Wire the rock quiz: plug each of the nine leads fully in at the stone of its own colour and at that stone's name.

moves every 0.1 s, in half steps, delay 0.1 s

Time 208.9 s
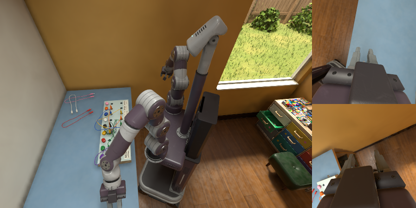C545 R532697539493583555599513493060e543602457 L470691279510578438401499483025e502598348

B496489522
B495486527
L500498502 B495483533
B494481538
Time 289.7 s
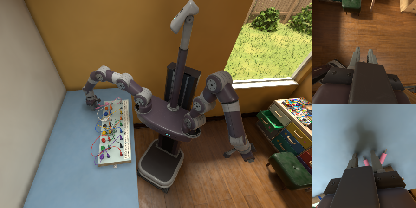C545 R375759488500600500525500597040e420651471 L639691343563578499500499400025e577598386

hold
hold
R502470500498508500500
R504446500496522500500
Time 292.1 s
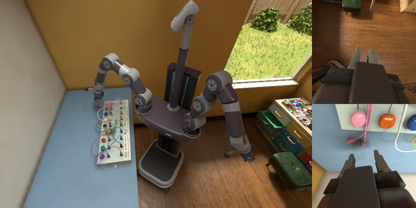C545 R383739488468595496525504403059e436627472 L639691343563578499500499400025e577598386

R506514499492548501500
R502524500494530501500
R502520500498514500500
hold
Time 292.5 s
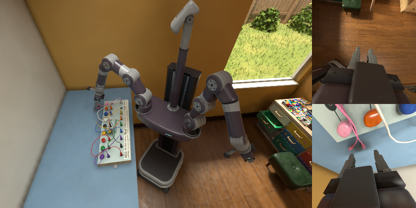C545 R384743488468595500499500400059e435629471 L639691343563578499500499400025e577598386

hold
hold
R496518496499498508468
R491538495500496516500
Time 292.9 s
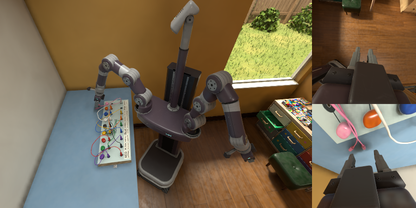C545 R384744488466594500500500400057e436631471 L639691343563578499500499400025e577598386

R494548497500494518500
R498546498500494518500
R500538498
R500526498501500506500
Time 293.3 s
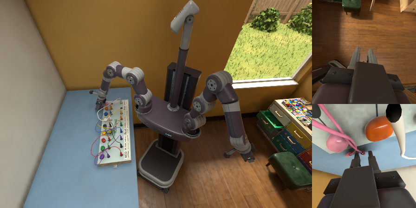C545 R383754487456590499503500400027e441644470 L639691343563578499500499400025e577598386

R500518500
R500512500
R502508500
R500506500
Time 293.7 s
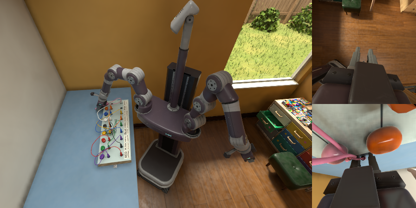C545 R383757487455589499503500400027e441647470 L639691343563578499500499400025e577598386

hold
R500502500
hold
hold
R498498498
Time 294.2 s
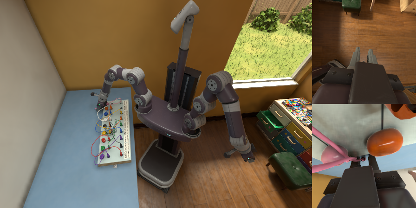C545 R383757487455589499503500400027e441647470 L639691343563578499500499400025e577598386

R496494498
R496496500
R500502500
hold
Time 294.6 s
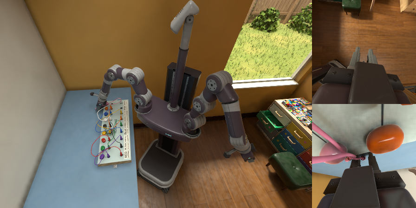C545 R382757487455589499503500400027e441647470 L639691343563578499500499400025e577598386

hold
hold
R500500500500500500473
hold
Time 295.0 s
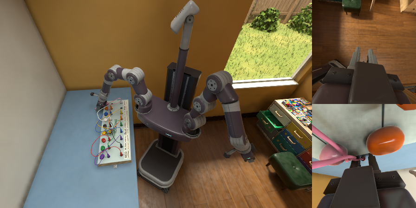C545 R382757487455589499503500400027e441647470 L639691343563578499500499400025e577598386

hold
hold
R500500498
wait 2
R502470498504492504500
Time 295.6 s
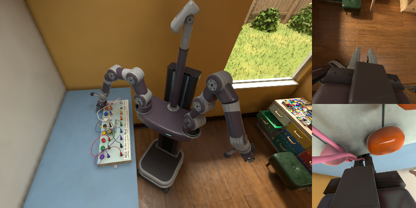C545 R382757487455589499503500400011e441647470 L639691343563578499500499400025e577598386

R504440498509482505500
R507428495517462506500
R513438490525444507500
R515448488529434509500
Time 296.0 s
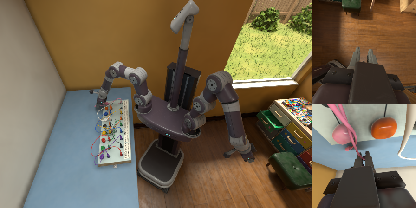C545 R384745486451587498527513405011e448639467 L639691343563578499500499400025e577598386

R516454484531432510500
R516456482531432510500
R514456478531432510500
R511458477533432510500
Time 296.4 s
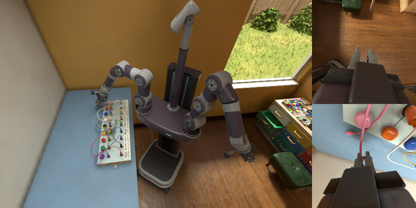C545 R387736483447585493566536434011e457635463 L639691343563578499500499400025e577598386

R511460477534434512500e528478485
R511464475534436512500e519472490 Le504498496
R509470475532438512500e515476492
R509474473532438512500e513478492 Le500502500
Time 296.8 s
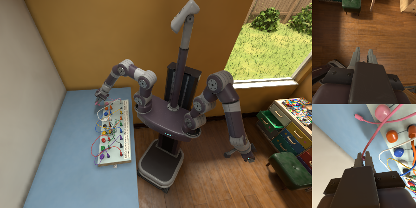C545 R389728477444582488582553481011e462630460 L639691343563578499500499400025e577598385

R509472471534438514500e513478492
R510472469536436514500e513474490 Le502500498
R515472470536436514500e511474491 Le500502500
R519474476536436514500e513476492
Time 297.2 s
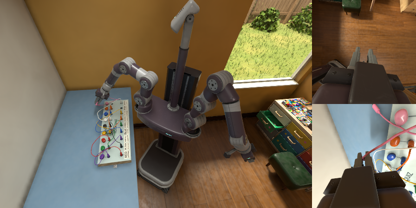C545 R392723471443580483574559532011e465625458 L639691343563578499500499400025e577598385

R522476481538436514500e511474495 Le500500500
R529482491538436512500e510474501 Le500502500
R536488500537436510500e509474505 Le498504502
R545492509537436508500e511476509
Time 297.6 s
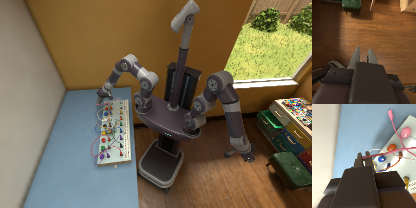C545 R398719469444580479543550575011e468620458 L639691343563578499500499400025e577598385

R550494516537436508500e509476511 Le502498498
R554496518537436508500e510476513 Le502500498
R561498519537434508500e510476513 Le500504500
R563500519535434508500e512480515
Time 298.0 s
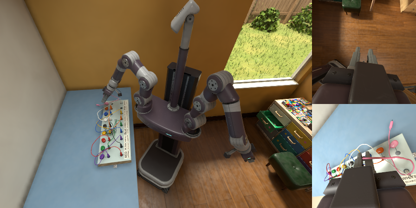C545 R409718472450583477500527596011e470615460 L639691343563578499500499400025e577598385

R565504521533434508500e510482517 Le498504502
R569506522531434510500e513486521
R571510522529434511500e509488527 Le500502500
R571514522525432511500e504496534
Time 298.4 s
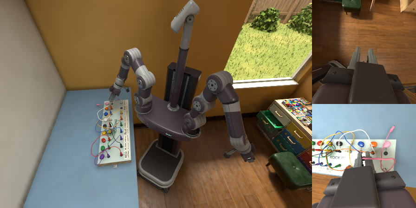C545 R423719477455585473453503588011e473611464 L639691343563578499500499400025e577598385

R567528522519432510500e501514544
R553554520505442507500
R536580516494458501500
R518580512490476497500
